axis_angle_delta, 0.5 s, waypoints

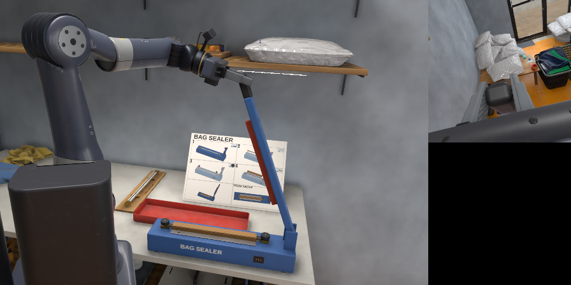R 161 -433 572, -45 -85 -28, -89 46 0, 32. Base. Camera -655 -75 685, 90 -30 -32, -30 -95 5

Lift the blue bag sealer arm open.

position: -6.4 -12.8 3.2; rotation: 0.80 -0.47 0.36 1.0; gripper: 2.7
base: 0.0 0.0 0.0
